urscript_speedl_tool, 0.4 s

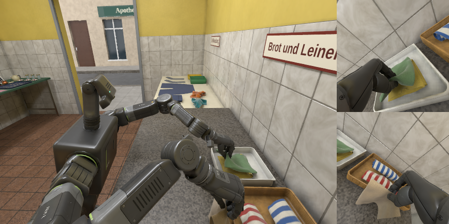R 150 426 314, 14 99 -1, 99 -14 -7, 0, tips 16 36 124, 21 51 126, 5 50 125, -13 47 122, -27 49 109. L 273 533 646, 25 97 3, -96 25 -9, 0, tips 15 -37 125, 22 -52 126, 4 -52 126, -13 -47 122, -27 -49 109. Base. Camera 604, -1 41 91, 100 3 0

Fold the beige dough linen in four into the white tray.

speedl(in_tool([0.000, 0.000, 0.000, 0.00, 0.00, 0.00]), a=5) # right
rq_move(255) # right
set_thumb([0.000, 0.000, 0.000]) # right
set_index([0.000, 0.000, 0.000]) # right
set_middle([0.000, 0.000, 0.000]) # right
set_ring([0.000, 0.000, 0.000]) # right
set_little([0.000, 0.000, 0.000]) # right
speedl(in_tool([0.003, -0.066, -0.099, -0.10, 0.03, 0.05]), a=5) # left
rq_move(254) # left
set_thumb([0.000, 0.000, 0.000]) # left
set_index([0.000, 0.000, 0.000]) # left
set_middle([0.000, 0.000, 0.000]) # left
set_ring([0.000, 0.000, 0.000]) # left
set_little([0.000, 0.000, 0.000]) # left
set_base([0.000, 0.000, 0.000])
